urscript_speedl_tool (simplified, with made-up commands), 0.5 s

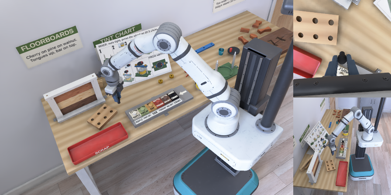R -266 1005 937, -1 100 1, 44 0 90, 22. Base. Camera 1119, -8 73 68, 99 10 0

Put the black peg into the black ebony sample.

speedl(in_tool([-0.178, 0.139, 0.000, -0.01, -0.01, 0.06]), a=5)
rq_move(255)
set_base([0.000, 0.000, 0.000])
